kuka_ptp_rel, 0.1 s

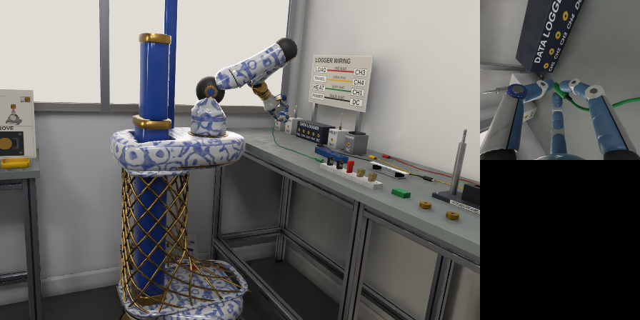R joints 19 57 75 120 69 -75 114, 548 214 942, 69 -7 -72, -72 9 -69, 14, tips 0 -20 147, 10 3 144, -15 3 147. Torso joints 525. Base. Camera -533 -1438 1190, 45 86 -23, 89 -44 7

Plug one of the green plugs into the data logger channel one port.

PTP_REL {A1 -0.03, A2 0.12, A3 -0.10, A4 -0.16, A5 0.03, A6 0.09, A7 -0.10}
GRIP(0.0)
